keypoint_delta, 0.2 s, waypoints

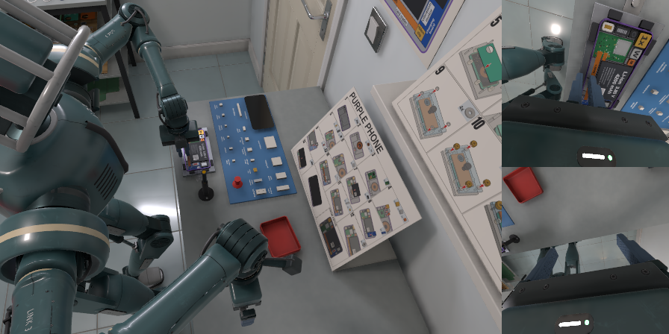R 6 723 217, 0 100 0, 22 0 -98, 110. L -178 979 726, 2 100 1, 98 -2 21, 11. Base. Camera 1004, 3 82 57, 100 -4 0

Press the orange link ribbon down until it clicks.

R502499501499501500499501500 L505494498502500503494500499 B500500500
